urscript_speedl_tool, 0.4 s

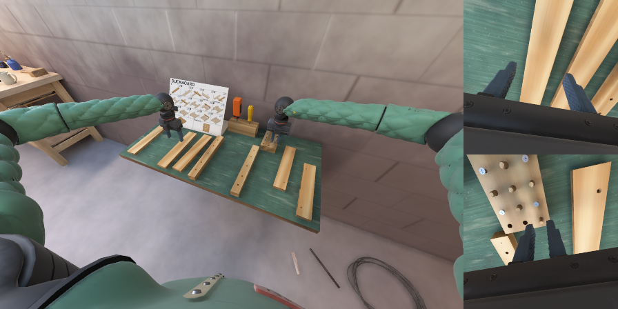R 243 566 657, 0 100 0, 92 0 -39, 19. L -316 555 672, 0 100 0, 92 0 -39, 73. Base. Head 11 45. Camera 647, 0 72 70, 100 0 0

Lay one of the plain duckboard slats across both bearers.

speedl(in_tool([0.000, 0.000, 0.000, 0.00, 0.00, 0.00]), a=5) # right
rq_move(210) # right
speedl(in_tool([0.000, 0.000, 0.029, 0.00, 0.00, 0.00]), a=5) # left
rq_move(86) # left
set_base([0.000, 0.000, 0.000])
set_head([0.00, 0.00])
